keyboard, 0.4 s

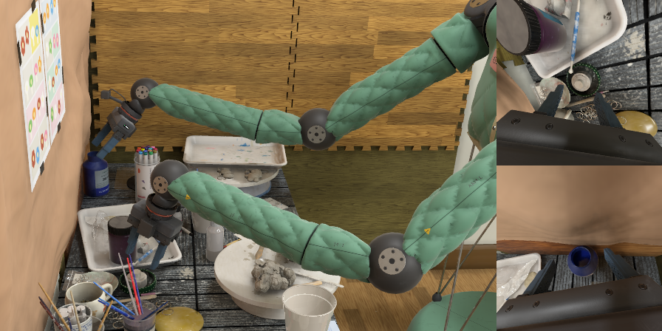R -398 774 1833, -63 74 -22, -33 0 94, 90. L -206 835 1351, -31 95 3, 86 30 -41, 58. Camera 1365, 2 41 91, 100 -4 0

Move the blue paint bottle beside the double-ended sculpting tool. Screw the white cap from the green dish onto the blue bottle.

R> a12 f43 s3 L> a10 f18 w2 k1 l14
